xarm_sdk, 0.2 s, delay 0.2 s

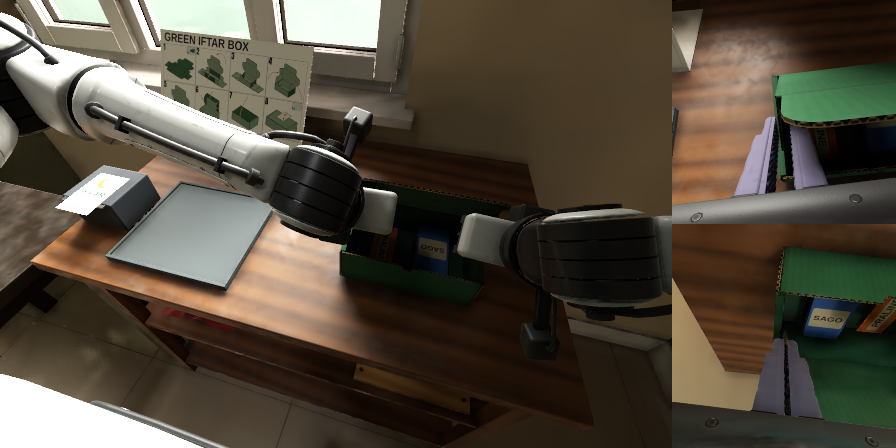R 493 -112 120, 67 0 -74, 2 100 2, 2. L 492 94 126, 67 1 -75, 3 -100 2, 14. Base. Head 17 47. Camera 147 23 480, 65 20 -73, 29 -96 0
right.set_servo_cartesian([492.9, -112.0, 119.9, 178.3, 42.1, 177.8])
right.set_gripper_position(12)
left.set_servo_cartesian([492.2, 94.5, 126.0, 178.6, -41.7, 2.6])
left.set_gripper_position(91)
base.move(0.0, 0.0, 0.0)
head.move(16.8, 47.0)

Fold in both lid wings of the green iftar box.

right.set_servo_cartesian([493.2, -111.7, 120.6, 178.5, 42.4, 177.8])
right.set_gripper_position(0)
left.set_servo_cartesian([463.3, 103.7, 161.5, 170.1, -36.6, 8.7])
